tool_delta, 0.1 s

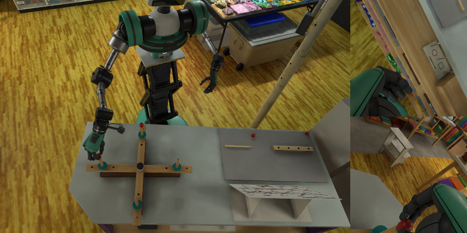R -287 1012 493, -2 100 -3, -46 -4 -89, 13, tips 15 32 124, 23 58 126, 6 62 125, -10 43 56, -22 42 51. L 287 1131 1086, -77 41 -48, -61 -70 37, 52, tips 15 -13 124, 21 -80 125, 4 -81 125, -12 -80 121, -27 -83 110. Base. Camera 2077, 6 80 59, 100 -8 0

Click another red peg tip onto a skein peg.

R499500504500500500487t503520493i498489496m500490496r500500500l501499501 Lt500501500i500500500m500499500r500500500l500501500 B500500500
